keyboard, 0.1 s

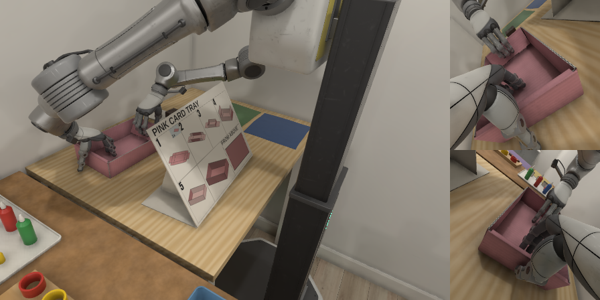R -249 592 1029, -4 100 -5, -55 -6 -83, 32, tips 15 28 133, 25 76 135, 7 77 135, -11 76 131. L -393 615 842, 1 100 2, -55 2 -83, 104, tips 9 10 133, 25 -112 135, 6 -118 134, -11 -113 132. Base. Camera 630, 4 54 84, 100 -7 0

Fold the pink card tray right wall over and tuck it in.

R> w1 z2 thumb 0 -3 0 index 0 1 1 middle 0 -2 0 L> x9 middle 0 1 0
